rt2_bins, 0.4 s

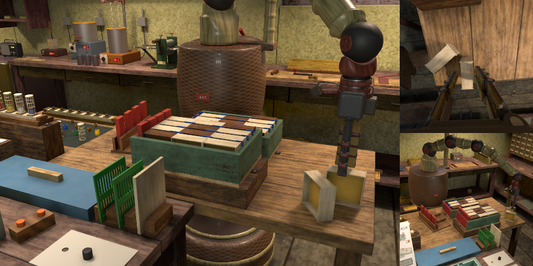R 609 551 844, -1 -1 -100, -100 5 0, 46. Base. Camera 1450 569 1211, -85 -40 -35, -42 91 -2

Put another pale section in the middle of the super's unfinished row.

0 127 128 125 128 128 128 165 128 128 128
